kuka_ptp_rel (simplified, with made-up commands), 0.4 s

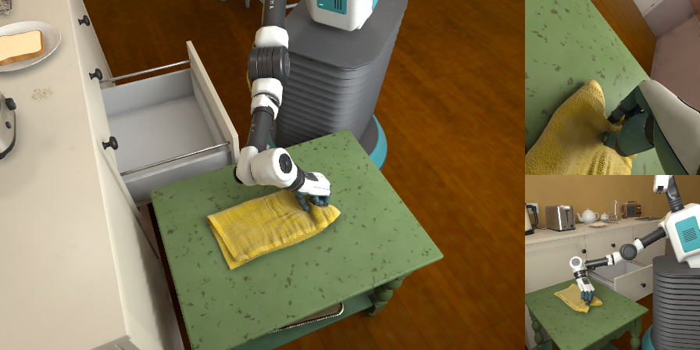R joints 76 -21 26 -156 97 52, 569 166 554, 10 15 -98, -81 59 1, 2, tips 14 31 125, 16 53 126, 6 44 70, -10 40 62, -21 39 56. Torso joints 81. Camera 1096 311 1383, -53 -29 -80, -48 88 0

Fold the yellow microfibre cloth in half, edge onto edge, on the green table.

PTP_REL {A1 -0.08, A2 -0.07, A3 0.39, A4 -0.21, A5 0.25, A6 0.15}
GRIP(0.0)
SET_middle({middle_x 0.0, middle_y 0.1, middle_z -3.7})
SET_ring({ring_x 0.2, ring_y 0.4, ring_z -2.7})
SET_little({little_x -0.6, little_y 0.5, little_z -2.5})
SET_torso({t1 1.0})
